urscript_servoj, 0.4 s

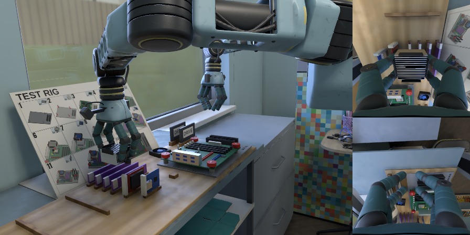R joints 99 47 -103 95 -79 77 47, 506 -188 135, 0 13 -99, -100 2 0, 17, tips 19 -17 131, 19 16 132, -19 17 131, -19 -17 131. L joints 104 55 -115 91 -83 77 32, 515 309 110, 0 1 -100, 100 -3 0, 48, tips 19 32 130, 19 -33 131, -19 -32 131, -19 32 131. Torso joints 678. Base. Camera -4 783 342, 56 -80 -22, -82 -56 -5
servoj([1.7228, 0.8221, -1.8029, 1.6563, -1.3857, 1.3441, 0.8240]) # right
rq_move(216) # right
set_thumb([0.019, -0.017, 0.131]) # right
set_index([0.019, 0.016, 0.132]) # right
set_middle([-0.019, 0.017, 0.131]) # right
set_ring([-0.019, -0.017, 0.131]) # right
servoj([1.8154, 0.9557, -2.0040, 1.5810, -1.4429, 1.3405, 0.5555]) # left
rq_move(145) # left
set_thumb([0.019, 0.032, 0.130]) # left
set_index([0.019, -0.033, 0.131]) # left
set_middle([-0.019, -0.032, 0.131]) # left
set_ring([-0.019, 0.032, 0.131]) # left
set_torso([0.678])
set_base([0.000, 0.000, 0.0000])

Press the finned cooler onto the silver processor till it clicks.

servoj([1.7236, 0.8231, -1.8025, 1.6574, -1.3854, 1.3445, 0.8242]) # right
set_thumb([0.018, -0.016, 0.131]) # right
set_index([0.019, 0.016, 0.131]) # right
set_middle([-0.019, 0.018, 0.131]) # right
servoj([1.8166, 0.7793, -1.9818, 1.7422, -1.4338, 1.3122, 0.8939]) # left
rq_move(178) # left
set_thumb([0.019, -0.009, 0.110]) # left
set_index([0.019, 0.025, 0.092]) # left
set_middle([-0.019, 0.025, 0.091]) # left
set_ring([-0.019, -0.025, 0.093]) # left
set_base([0.000, 0.000, 0.0002])
